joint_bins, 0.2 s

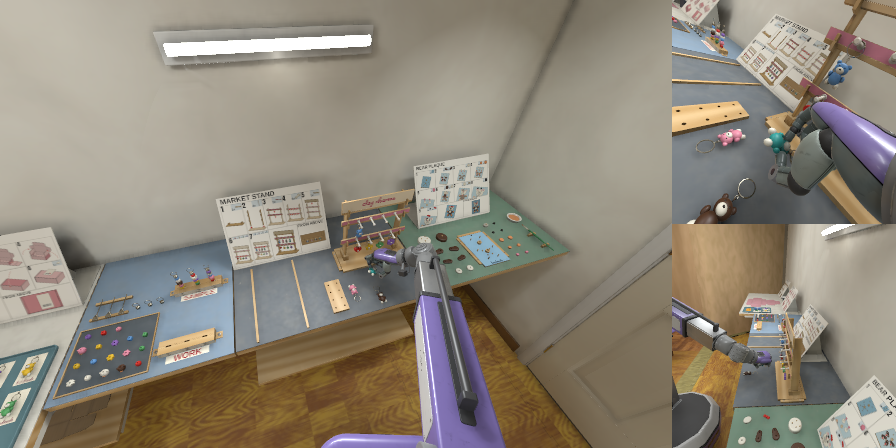R joints 11 74 130 55 -68 -75, 690 46 62, -4 34 -94, 65 72 23, 2, tips 18 31 105, 18 62 105, 7 33 70, -8 29 64, -17 31 56. Torso joints 689. Base. Camera 56 173 877, 74 2 -67, 2 -100 0

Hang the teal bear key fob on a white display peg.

133 128 134 136 121 161 0 128 128 128 128 128 128 128 128 128 128 128 128 128 128 128 128 128 128 128
